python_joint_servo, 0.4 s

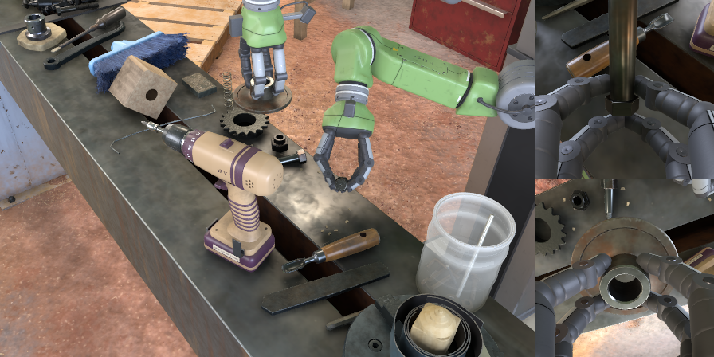R joints -7 19 83 12 119 149 47, 587 -137 1100, 0 0 -100, 20 98 0, 20, tips 19 -18 146, 18 18 146, -18 19 146, -18 -17 146. L joints -45 1 39 64 -1 -131 -141, 513 20 954, 47 56 -68, 75 -66 -2, 12, tips 18 12 146, 18 -17 145, -18 -5 145, -18 5 145. Torso joints 770. Camera 994 608 1627, -37 -65 -66, -87 49 0
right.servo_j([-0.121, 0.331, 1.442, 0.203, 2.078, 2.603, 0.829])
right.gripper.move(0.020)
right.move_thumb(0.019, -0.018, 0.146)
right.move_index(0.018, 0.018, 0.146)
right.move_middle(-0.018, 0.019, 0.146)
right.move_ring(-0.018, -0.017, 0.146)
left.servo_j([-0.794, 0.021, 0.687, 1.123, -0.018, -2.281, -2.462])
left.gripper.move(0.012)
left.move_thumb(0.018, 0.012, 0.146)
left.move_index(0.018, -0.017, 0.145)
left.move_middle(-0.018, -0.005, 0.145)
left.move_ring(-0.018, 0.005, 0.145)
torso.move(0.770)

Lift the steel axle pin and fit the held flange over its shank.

right.servo_j([-0.121, 0.332, 1.447, 0.200, 2.075, 2.606, 0.826])
right.gripper.move(0.004)
right.move_thumb(0.017, 0.003, 0.137)
right.move_index(0.021, -0.013, 0.130)
right.move_middle(-0.015, -0.014, 0.129)
right.move_ring(-0.015, 0.014, 0.130)
left.servo_j([-0.873, -0.046, 0.625, 1.191, -0.368, -2.008, -2.675])
left.gripper.move(0.000)
left.move_thumb(0.018, -0.009, 0.135)
left.move_index(0.018, 0.014, 0.129)
left.move_middle(-0.018, 0.026, 0.125)
left.move_ring(-0.018, -0.025, 0.126)
